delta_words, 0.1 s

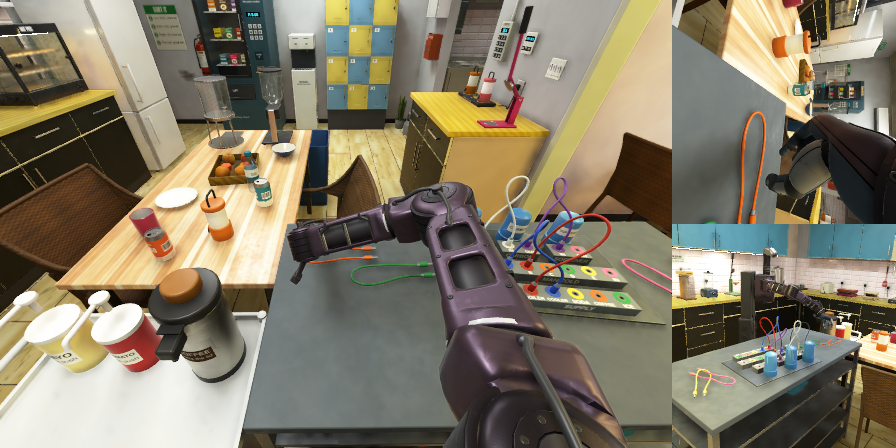R -44 504 534, 50 76 41, -66 2 75, 16, tips 13 20 104, 12 59 105, 5 36 62, -8 34 55, -18 33 50. Base. Head -37 38. Camera 594, 0 62 79, 100 0 0

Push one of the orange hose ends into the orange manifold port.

R right 23 up 2 away 15 cw 6 open 1t500500500i500499500m500500499r500500500l500500500 E499500
